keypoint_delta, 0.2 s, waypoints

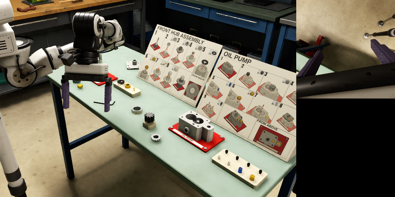R -171 442 702, -4 93 -36, -99 2 16, 110. Base. Camera 717, 0 51 86, 100 -1 0

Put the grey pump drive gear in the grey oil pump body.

R500500500 B513394556
